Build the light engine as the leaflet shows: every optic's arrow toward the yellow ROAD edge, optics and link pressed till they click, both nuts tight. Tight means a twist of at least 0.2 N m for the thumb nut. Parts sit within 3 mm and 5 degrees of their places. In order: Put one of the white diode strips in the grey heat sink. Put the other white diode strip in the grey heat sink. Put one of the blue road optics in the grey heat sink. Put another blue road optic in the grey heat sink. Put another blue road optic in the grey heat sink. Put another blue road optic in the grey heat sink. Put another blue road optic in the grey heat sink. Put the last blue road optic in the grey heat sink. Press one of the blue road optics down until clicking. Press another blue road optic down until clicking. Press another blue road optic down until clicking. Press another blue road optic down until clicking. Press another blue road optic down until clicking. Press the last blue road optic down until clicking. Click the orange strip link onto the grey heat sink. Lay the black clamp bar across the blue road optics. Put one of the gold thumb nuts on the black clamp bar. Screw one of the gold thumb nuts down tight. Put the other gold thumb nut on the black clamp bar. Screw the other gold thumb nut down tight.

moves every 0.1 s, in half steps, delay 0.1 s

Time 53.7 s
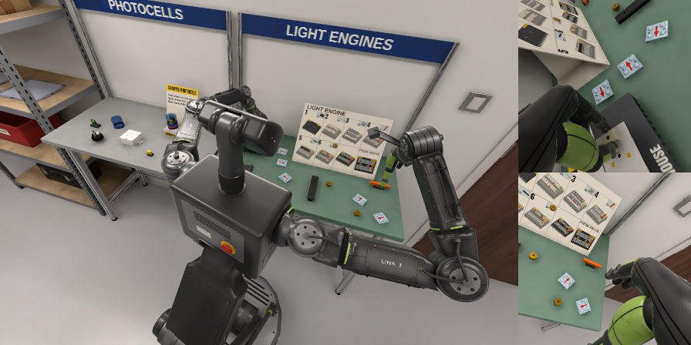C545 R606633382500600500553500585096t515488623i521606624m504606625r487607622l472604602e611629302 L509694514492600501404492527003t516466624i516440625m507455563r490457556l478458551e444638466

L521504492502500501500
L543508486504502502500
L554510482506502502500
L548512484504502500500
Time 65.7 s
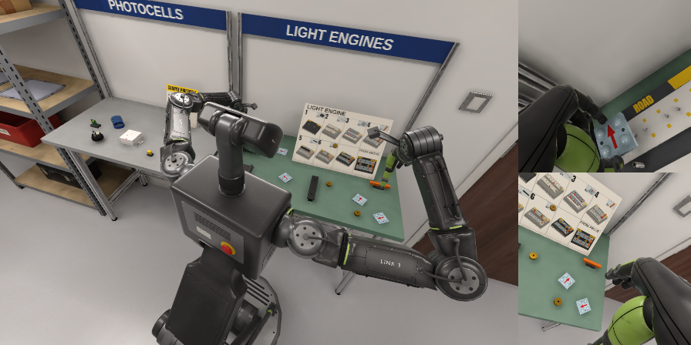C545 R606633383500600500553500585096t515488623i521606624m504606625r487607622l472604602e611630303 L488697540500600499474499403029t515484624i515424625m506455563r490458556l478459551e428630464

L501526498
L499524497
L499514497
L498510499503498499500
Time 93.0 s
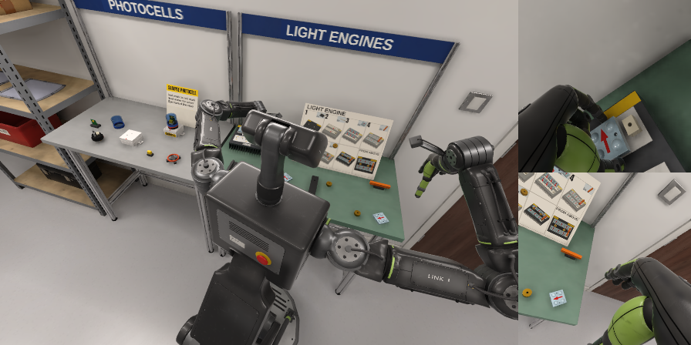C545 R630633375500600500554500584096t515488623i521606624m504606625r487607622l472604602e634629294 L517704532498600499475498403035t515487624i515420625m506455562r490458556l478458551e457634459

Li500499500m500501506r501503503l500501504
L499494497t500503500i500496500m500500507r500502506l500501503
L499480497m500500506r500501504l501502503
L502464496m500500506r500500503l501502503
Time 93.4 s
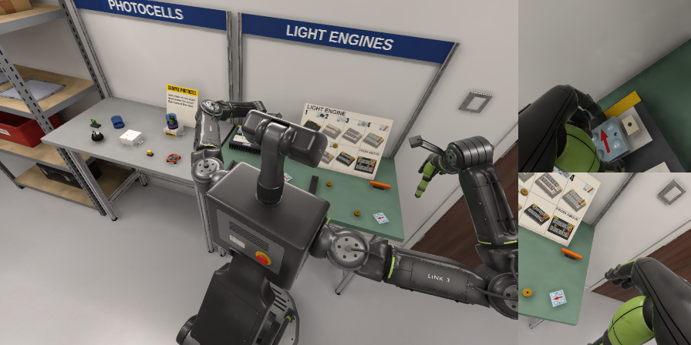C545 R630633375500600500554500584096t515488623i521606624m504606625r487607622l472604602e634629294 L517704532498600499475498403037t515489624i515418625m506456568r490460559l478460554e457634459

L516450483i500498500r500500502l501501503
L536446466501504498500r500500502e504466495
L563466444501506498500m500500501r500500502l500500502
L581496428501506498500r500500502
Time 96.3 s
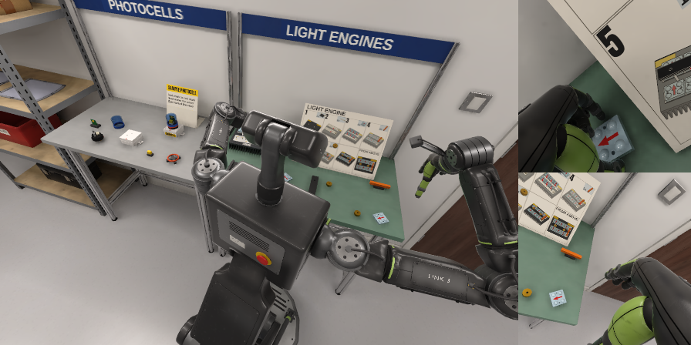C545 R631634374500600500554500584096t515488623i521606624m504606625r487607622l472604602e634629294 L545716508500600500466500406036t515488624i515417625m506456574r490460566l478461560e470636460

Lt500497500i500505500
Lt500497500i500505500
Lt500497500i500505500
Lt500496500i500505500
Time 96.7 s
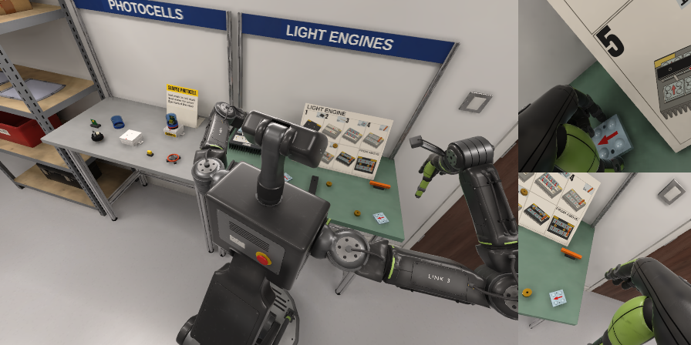C545 R630634374500600500554500584096t515488623i521606624m504606625r487607622l472604602e634629294 L545716508500600500466500406030t515484624i515421625m506456574r490460566l478461560e470636460

Li500505500
Lt500499500i500502500
Lt500495499i501507499m500500499r500499499l501500499
Lt501491499i502511499m500500497r500500497l501500497
Lt501490499
Lt501489499i501512499m500500497r500500497
L497498497m500500497r500500497l501499497
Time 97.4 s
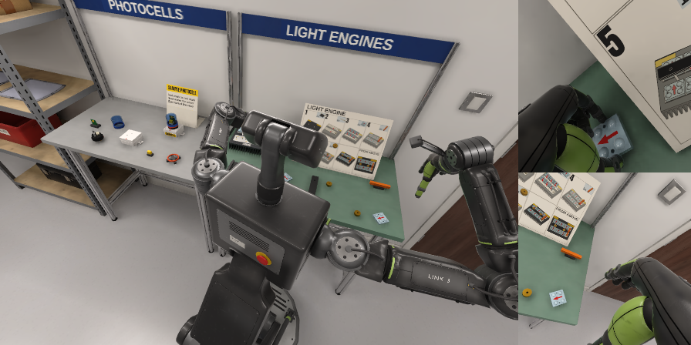C545 R630633374500600500554500584096t515488623i521606624m504606625r487607622l472604602e634629294 L545716508500600500466500406028t515482624i515422625m506456571r490460563l479461557e470636460

L497490497497508501500m500500497
L496484498498520499500m500500497r500500497e489488500
L497484501501538498500m500500497r500500497l500500498e480492500
L497492501500552500500e475498498
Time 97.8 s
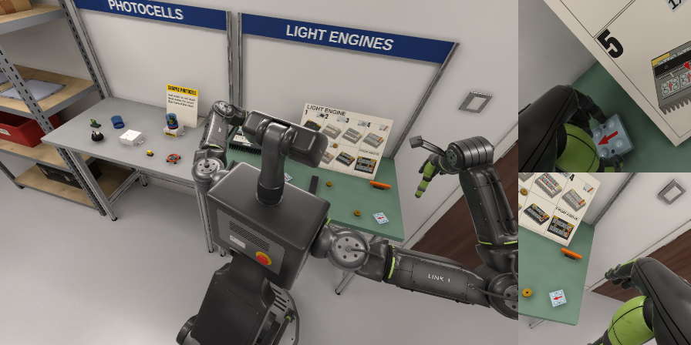C545 R631634375500600500554500584096t515488623i521606624m504606625r487607622l472604602e634629294 L545714508500600499456499410028t515483625i515423625m506456567r490460560l479460555e468635460

L497496501500558500500m500500497r500499497l500500498
L497496501501558498500
L498496499501556498500
L496498498503554499500m500499498r499499499l500499499
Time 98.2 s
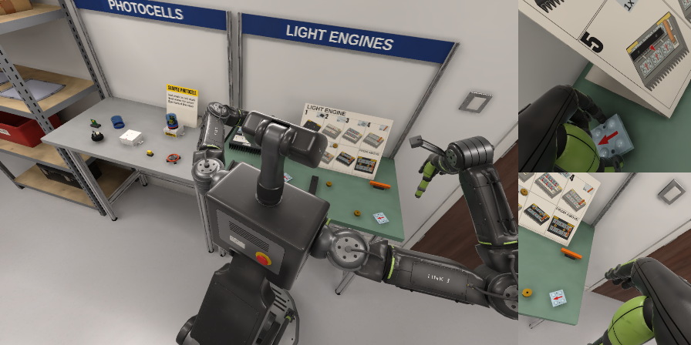C545 R630633374500600500554500584096t515488623i521606624m504606625r487607622l472604602e634630295 L545714508500600499423499436028t515483625i515423625m506456564r490459557l479460552e463636460

Re500500500 L496506498503540499500e492548499
L496514500500522500500
L496514498r500498499l500499499
hold
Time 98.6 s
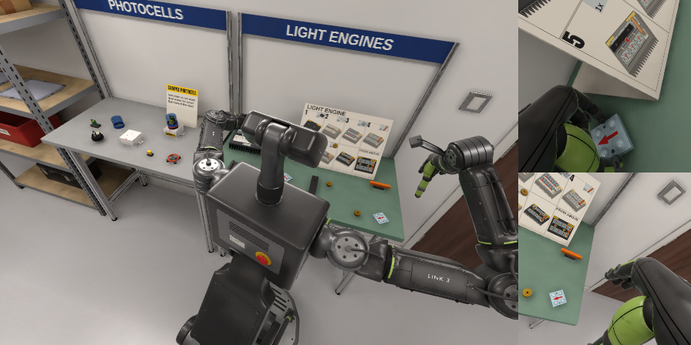C545 R630633375500600500554500584096t515488623i521606624m504606625r487607622l472604602e634629294 L544716508499600499410499457029t515483625i515423625m506455563r490459556l478459552e461645460

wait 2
Lt500493499i501507499
Lt500499500i500501500
Lt500502500i500498500
Lt500504500i500496500
Lt500508500i500492500m500501502r500501501l500501501
Lt500508500i500491500m500501506r500501502
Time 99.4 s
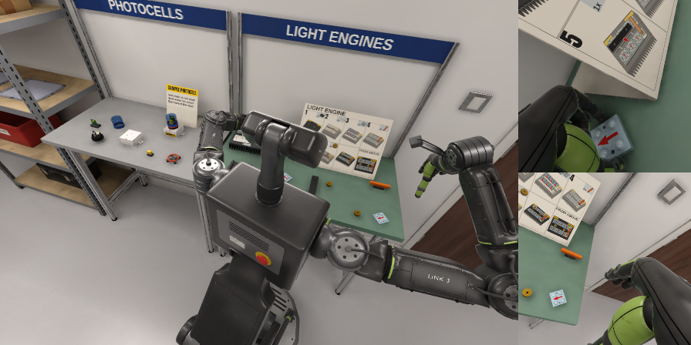C545 R630633374500600500554500584096t515488623i521606624m504606625r487607622l472604602e634629295 L544716508500600499410499457033t515486625i514421625m506455563r490457556l478458551e461645460

Lt500505500i501491500r500502506l501502505
Li501494500m500500506r500501504l501501504
L498492499i501496500m500500506r500503505
L498476499t500499500r500502503l500500502
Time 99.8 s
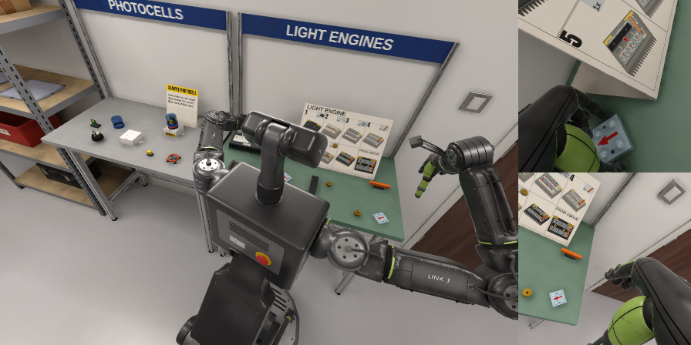C545 R630633374500600500554500584096t515488623i521606624m504606625r487607622l472604602e634629295 L544716508500600499410499457043t515492625i515412625m506456569r490459560l479460555e461645460

L500458500500494500500i500502500m500500503r500501503
L498446499500480500500i500504500m500500502r500500502l500500502
L497450497500466500500
L497470497500452500500r500500502l500500502
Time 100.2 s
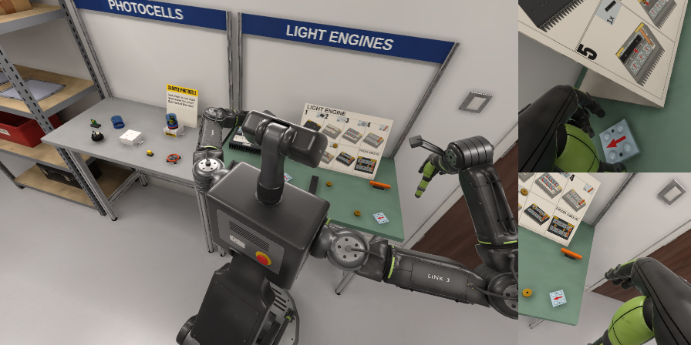C545 R630633375500600500554500584096t515488623i521606624m504606625r487607622l472604602e634629294 L544708508500600499415499448042t515492625i515413625m506456574r490461564l478460557e459638459

L497490497500442500500r500499501e516458498
L497498497500436500500r500499501
L499500497500434500500r500499501l501500501
L496500498500434500500
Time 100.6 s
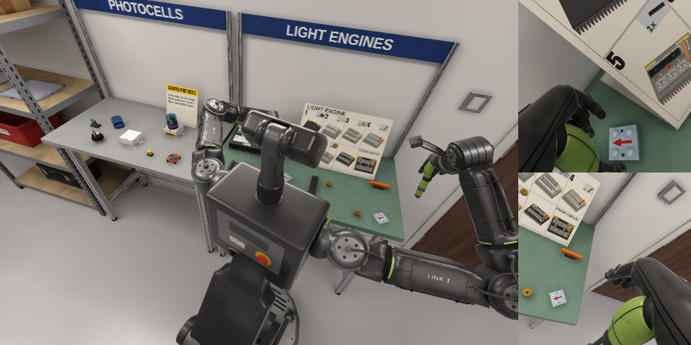C545 R630633374500600500554500584096t515488623i521606624m504606625r487607622l472604602e634630295 L544706507500600500445499417041t515491625i515414625m506456574r490460565l478460559e464631459

L496498498500436500500
L497498497498436499500e548494499
L497500497498436499500
L497498497499436502500
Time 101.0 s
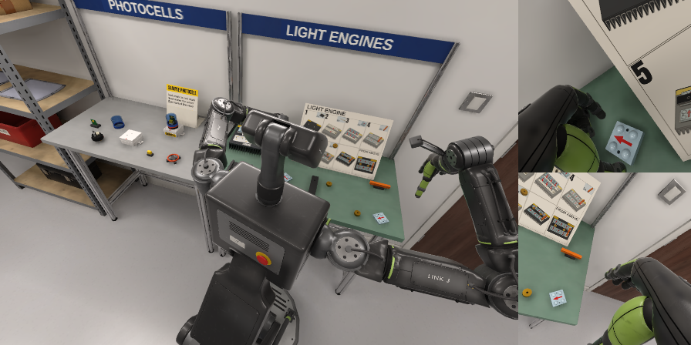C545 R630634374500600500554500584096t515488623i521606624m504606625r487607622l472604602e634630295 L543706507501600499491499400041t515491625i515414625m506456574r490460566l479460559e473630459

L495500496499436502500
L497500497500440500500
L497502497500450500500e551506492
L496500498499472502500
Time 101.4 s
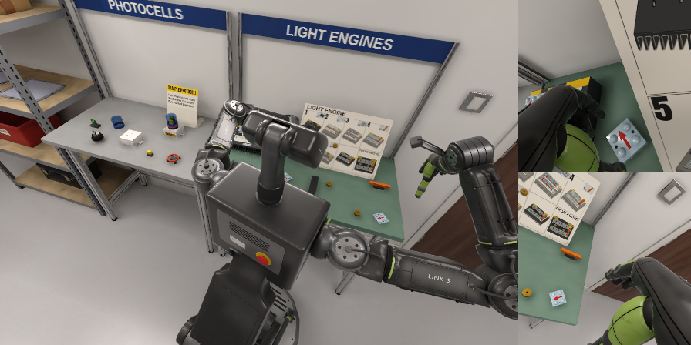C545 R631634374500600500554500584096t515488623i521606624m504606625r487607622l472604602e634630295 L543706507501600500536500407041t515491625i515414625m506456574r490460566l479460559e484632458

hold
L496498498
hold
hold
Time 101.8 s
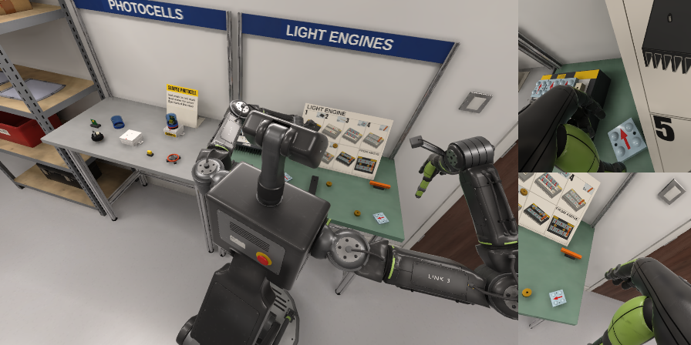C545 R631634374500600500554500584096t515488623i521606624m504606625r487607622l472604602e634630295 L543706507500600500543500410041t515491625i515414625m506456574r490460566l479460559e485632458

L497498503500498500500
L498498506
hold
hold
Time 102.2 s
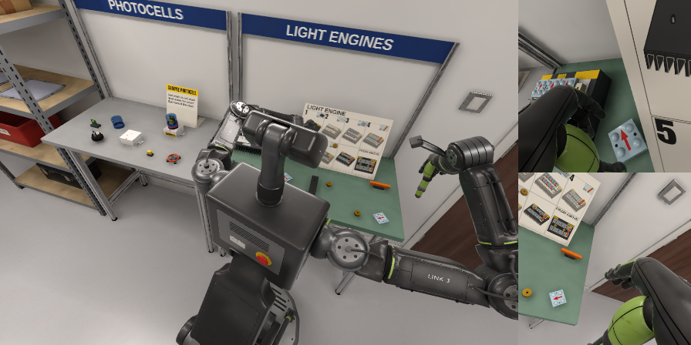C545 R631634374500600500554500584096t515488623i521606624m504606625r487607622l472604602e634630295 L543706508500600500544500410041t515491625i515414625m506456574r490460566l479460559e485632458

L496498500
hold
hold
L495498502
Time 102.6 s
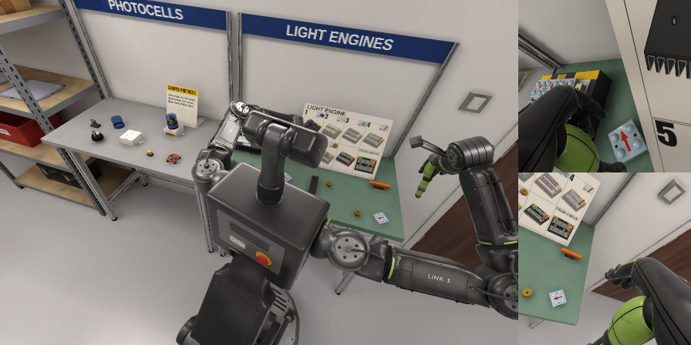C545 R630634374500600500554500584096t515488623i521606624m504606625r487607622l472604602e634630295 L543706508500600500544500410041t515491625i515414625m506456574r490460566l479460559e485632458

hold
hold
hold
L499514497504500502500
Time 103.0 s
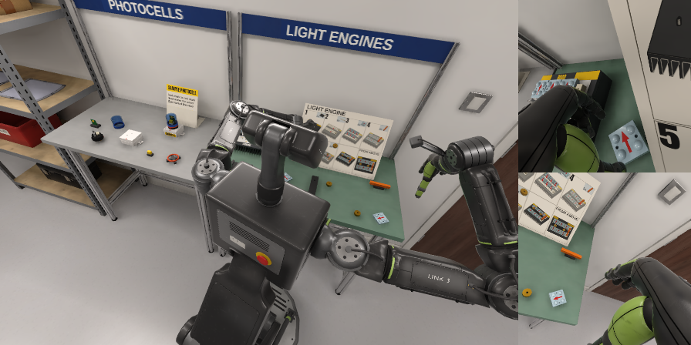C545 R631634374500600500554500584096t515488623i521606624m504606625r487607622l472604602e634630295 L542706508500600500544500410041t515491625i515414625m506456574r490460566l479460559e485632458

L502530496
L501538498502498501500
L496538498
L496532498
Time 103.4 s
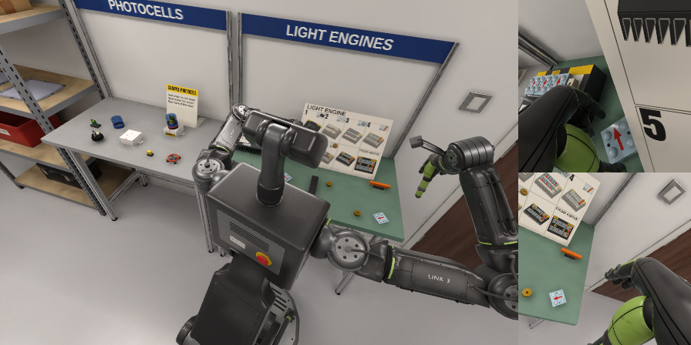C545 R631634374500600500554500584096t515488623i521606624m504606625r487607622l472604602e634630295 L543713508499600501545502411041t515491625i515414625m506456574r490460566l479460559e487636457

L496522498
hold
hold
L498506499
